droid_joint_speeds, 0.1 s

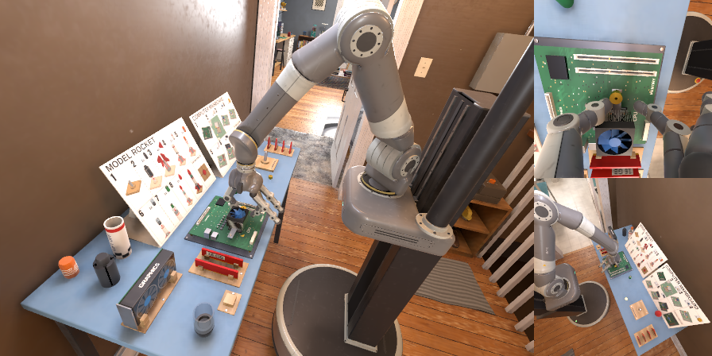R joints -41 32 -33 123 19 41 155, 478 96 63, -4 -1 -100, -100 -1 4, 35, tips 0 -30 175, 30 124 157, 0 28 178, -30 125 157. Torso joints 736. Base. Camera 284 764 672, 16 -82 -55, -96 -26 11

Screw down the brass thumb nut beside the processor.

[0.10, 0.00, -0.01, 0.02, 0.01, -0.02, -0.11, 0.77, 0.000, 0.000, 0.000, 0.000, 0.000, 0.000, 0.000, 0.000, 0.000, 0.000, 0.000, 0.000, 0.000, 0.000, 0.000, 0.00]
